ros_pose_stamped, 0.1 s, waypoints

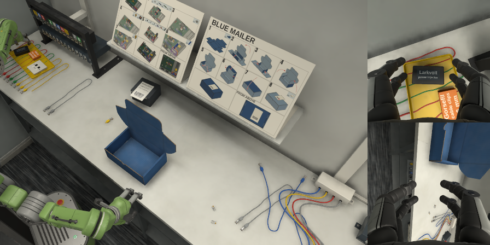R 469 -458 1020, 55 32 -77, 67 38 64, 48, tips 18 -32 147, 18 32 147, -18 32 146, -18 -32 147. L 359 857 912, 3 54 -84, 100 -5 0, 95, tips 18 56 147, 18 -56 146, -18 -56 147, -18 55 147. Base. Camera 383 -955 2168, 32 50 -81, 84 -54 0
right_pose: {position: {x: 0.4695, y: -0.4581, z: 1.0205}, orientation: {x: 0.470, y: 0.815, z: 0.296, w: 0.167}}
right_gripper: {position: 0.0480}
right_thumb: {thumb_x: 0.0185, thumb_y: -0.0324, thumb_z: 0.1467}
right_index: {index_x: 0.0184, index_y: 0.0316, index_z: 0.1466}
right_middle: {middle_x: -0.0184, middle_y: 0.0317, middle_z: 0.1463}
right_ring: {ring_x: -0.0184, ring_y: -0.0319, ring_z: 0.1468}
left_pose: {position: {x: 0.3594, y: 0.8573, z: 0.9121}, orientation: {x: -0.695, y: -0.661, z: -0.205, w: 0.196}}
left_gripper: {position: 0.0954}
left_thumb: {thumb_x: 0.0183, thumb_y: 0.0556, thumb_z: 0.1470}
left_index: {index_x: 0.0184, index_y: -0.0557, index_z: 0.1465}
left_middle: {middle_x: -0.0184, middle_y: -0.0559, middle_z: 0.1465}
left_ring: {ring_x: -0.0184, ring_y: 0.0553, ring_z: 0.1466}
base: {forward: 0.0000, left: 0.0000, turn_left: 0.000}

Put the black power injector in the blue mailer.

right_pose: {position: {x: 0.4695, y: -0.4583, z: 1.0204}, orientation: {x: 0.475, y: 0.813, z: 0.294, w: 0.165}}
right_index: {index_x: 0.0184, index_y: 0.0303, index_z: 0.1466}
right_middle: {middle_x: -0.0184, middle_y: 0.0324, middle_z: 0.1463}
right_ring: {ring_x: -0.0184, ring_y: -0.0313, ring_z: 0.1467}
left_pose: {position: {x: 0.3595, y: 0.8577, z: 0.9122}, orientation: {x: -0.696, y: -0.660, z: -0.203, w: 0.196}}
left_gripper: {position: 0.0957}
left_thumb: {thumb_x: 0.0183, thumb_y: 0.0558, thumb_z: 0.1470}
left_index: {index_x: 0.0184, index_y: -0.0559, index_z: 0.1465}
left_middle: {middle_x: -0.0184, middle_y: -0.0563, middle_z: 0.1465}
left_ring: {ring_x: -0.0184, ring_y: 0.0557, ring_z: 0.1466}
base: {forward: 0.0000, left: 0.0006, turn_left: 0.000}
